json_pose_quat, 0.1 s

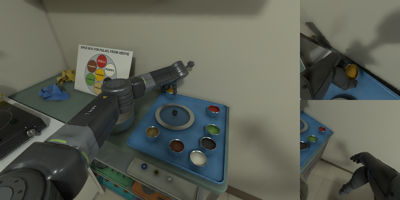R 405 -207 233, 0 0 -100, 100 0 0, 96, tips 15 -12 123, 21 106 124, 4 106 125, -13 107 122, -28 104 102. L 715 341 51, 24 -8 -97, -34 -94 0, 34, tips 15 -12 124, 15 -77 125, 6 -44 70, -10 -40 61, -21 -40 56. Base. Camera 87 49 498, 65 46 -60, 56 -83 -2
{"right": {"position": [0.405, -0.207, 0.233], "rotation": [0.000, -0.707, -0.707, 0.001], "gripper": 0.096, "thumb": [0.015, -0.012, 0.123], "index": [0.021, 0.106, 0.124], "middle": [0.004, 0.106, 0.125], "ring": [-0.013, 0.107, 0.122], "little": [-0.028, 0.104, 0.102]}, "left": {"position": [0.715, 0.341, 0.051], "rotation": [0.021, 0.976, -0.174, 0.128], "gripper": 0.034, "thumb": [0.015, -0.012, 0.124], "index": [0.015, -0.077, 0.125], "middle": [0.006, -0.044, 0.070], "ring": [-0.010, -0.040, 0.061], "little": [-0.021, -0.040, 0.056]}, "base": [0.000, 0.000, 0.000]}

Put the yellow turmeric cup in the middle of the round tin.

{"right": {"rotation": [0.000, -0.707, -0.707, 0.002]}, "left": {"position": [0.708, 0.344, 0.088], "gripper": 0.019, "thumb": [0.016, -0.025, 0.123], "index": [0.016, -0.064, 0.123], "middle": [0.006, -0.044, 0.067], "ring": [-0.010, -0.040, 0.058], "little": [-0.021, -0.040, 0.054]}}
